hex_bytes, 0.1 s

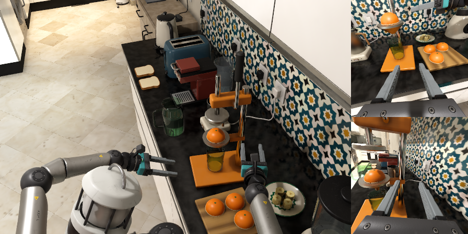R 228 840 828, 12 12 99, 99 0 -12, 50. L -59 943 833, 91 40 13, 14 1 -99, 50. Camera 1060, -3 64 77, 100 5 0

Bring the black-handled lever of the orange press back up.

6ED7DA8CC82B78280260E8008008008008008005EE
